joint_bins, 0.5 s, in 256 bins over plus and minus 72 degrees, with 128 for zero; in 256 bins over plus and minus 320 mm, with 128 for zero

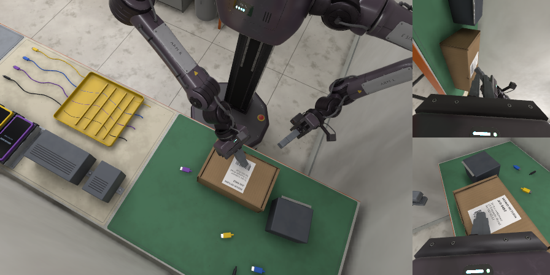R joints 97 8 -123 92 -14 -5 -77, 490 182 102, 23 67 -71, 94 -33 0, 0. L joints -5 93 -74 128 60 8 -33, 380 268 133, 90 -41 -16, 17 1 98, 7. Torso joints 748. Base. Camera 779 145 910, -35 -13 -93, -46 89 5

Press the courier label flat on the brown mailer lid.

125 127 127 127 130 126 127 0 128 128 128 128 128 128 128 19 128 128 128 128
